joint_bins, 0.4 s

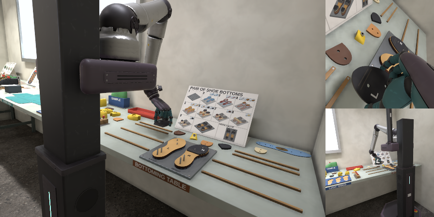R joints -18 68 15 99 114 -54 -12, 444 97 82, 0 0 -100, 11 -99 0, 52, tips 15 0 124, 15 91 126, 6 44 69, -10 41 62, -22 39 56. Torso joints 853. Base. Camera -315 -473 378, 77 59 -23, 62 -78 7

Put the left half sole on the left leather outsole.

145 121 101 168 85 163 156 99 128 128 128 128 128 128 128 128 128 128 128 128 128 128 128 128 128 128 128
